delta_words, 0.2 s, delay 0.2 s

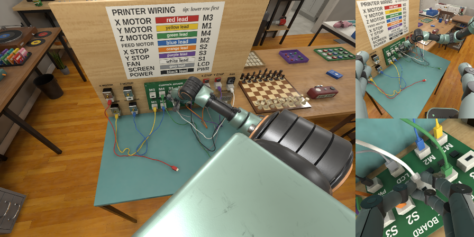R -16 570 579, -29 77 56, -88 -45 16, 0, tips 0 -6 143, 12 15 148, -12 1 141. L -351 192 113, 70 29 65, 68 0 -73, 126, tips 0 75 145, 12 -74 147, -12 -74 147. Base. Camera 746, 0 78 62, 100 0 0

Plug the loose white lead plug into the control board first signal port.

R left 1 up 1 away 4 tipaway 0t500523486i500469484m500496498 L tipaway 0 B500500500
